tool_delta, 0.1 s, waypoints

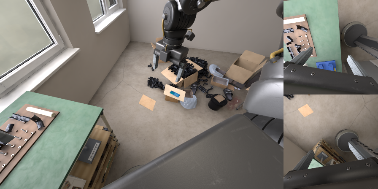R 106 314 382, 0 100 0, 71 0 -71, 110. L -420 313 136, 0 100 0, 82 0 -57, 110. Base. Camera 647, 0 77 63, 100 0 0

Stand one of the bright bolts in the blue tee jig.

R499500500500499500500 L500499500500500501500 B500500495
